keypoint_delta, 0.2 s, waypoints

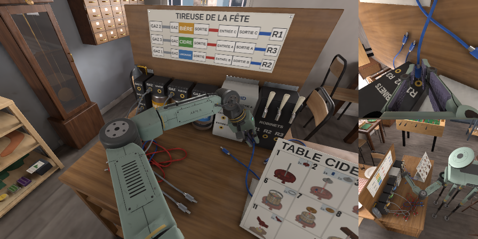R 311 475 452, 61 79 -4, -75 59 31, 15. Base. Camera 562, 0 63 78, 100 0 0

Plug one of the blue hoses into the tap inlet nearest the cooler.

R501501505491507507513490497 B500500500
